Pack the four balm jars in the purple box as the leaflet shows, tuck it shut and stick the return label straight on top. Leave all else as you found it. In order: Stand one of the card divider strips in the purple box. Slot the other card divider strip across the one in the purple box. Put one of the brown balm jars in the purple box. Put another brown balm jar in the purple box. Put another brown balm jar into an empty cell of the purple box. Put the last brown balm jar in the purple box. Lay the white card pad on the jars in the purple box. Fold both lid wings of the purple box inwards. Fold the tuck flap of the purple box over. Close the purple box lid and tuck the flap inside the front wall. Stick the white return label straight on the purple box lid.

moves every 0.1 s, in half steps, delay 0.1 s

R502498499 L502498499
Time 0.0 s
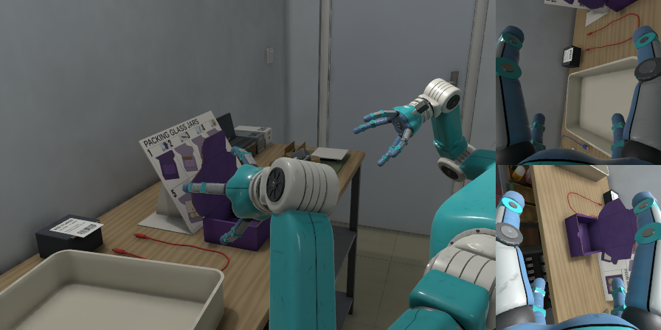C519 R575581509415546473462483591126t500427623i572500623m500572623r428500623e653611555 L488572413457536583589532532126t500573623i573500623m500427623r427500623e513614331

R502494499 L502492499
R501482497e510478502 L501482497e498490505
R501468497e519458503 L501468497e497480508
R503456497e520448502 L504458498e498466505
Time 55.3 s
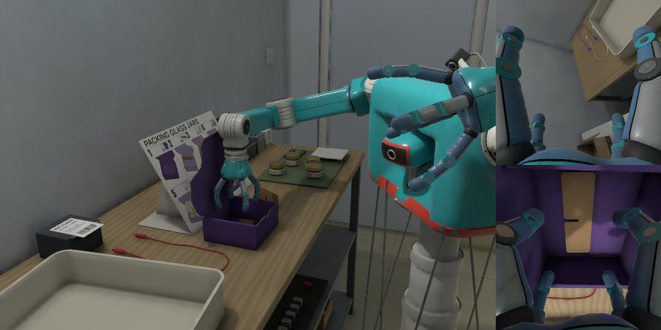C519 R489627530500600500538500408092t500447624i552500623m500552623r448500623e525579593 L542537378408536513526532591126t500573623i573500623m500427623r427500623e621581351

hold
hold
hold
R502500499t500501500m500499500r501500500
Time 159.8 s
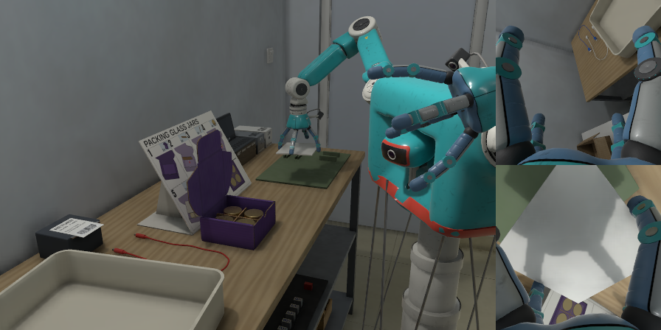C519 R541618618505600500461502408126t500402606i567500623m500597607r428500622e595526636 L542537378408536513526532591126t500573623i573500623m500427623r427500623e621581351

R451498401
R450498400
R452498399
R453500401
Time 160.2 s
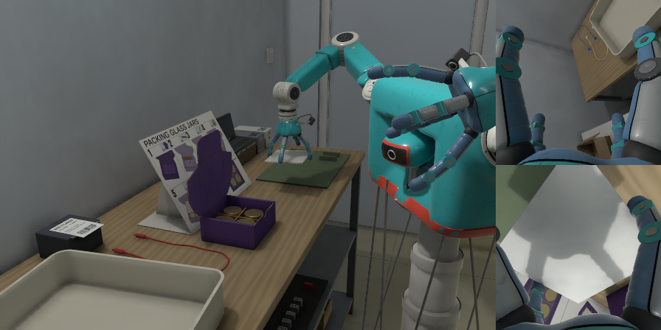C519 R530618596506600499460502408126t500402606i567500623m500597607r428500622e577540639 L542537378408536513526532591126t500573623i573500623m500427623r427500623e621581351

R453500401499500503500e399570478
R454500400e401560467
R454500400e399558452
R454500400e403552442
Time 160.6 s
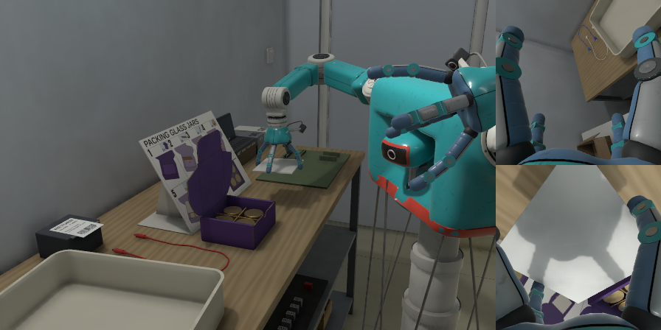C519 R519618574504600499460501408126t500402606i567500623m500597607r428500622e554555632 L542537378408536513526532591126t500573623i573500623m500427623r427500623e621581351

R453498401499500503500
R453500401
R453500401499500503500
R453498401500500504500
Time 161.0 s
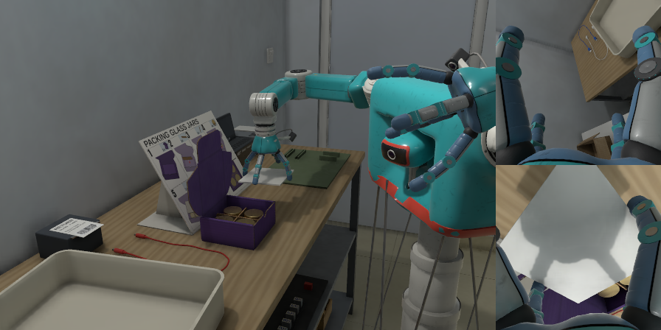C519 R508619552503600499460500408126t500402606i567500623m500597607r428500622e535563615 L542537378408536513526532591126t500573623i573500623m500427623r427500623e621581351

R454498404
R457498410502498504500
R466498427
R475496448499500503500
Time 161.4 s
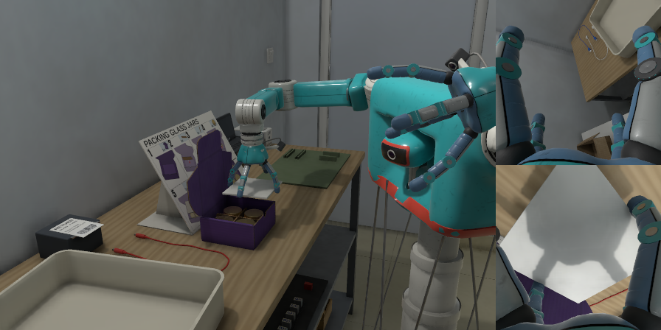C519 R498619531501600500461500408126t500402606i567500623m500597607r428500622e524566597 L542537377408536513526532591126t500573623i573500623m500427623r427500623e621581351

R486496473
hold
hold
hold
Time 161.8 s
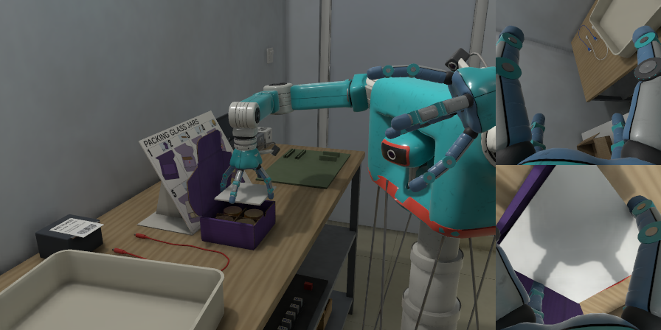C519 R495619526500600499461500408126t500402606i567500623m500597607r428500622e523567593 L542537378408536513526532591126t500573623i573500623m500427623r427500623e621581351

R492512508499500498500
R483526512498502496500
R481530512499502492500
R482526510495500489500
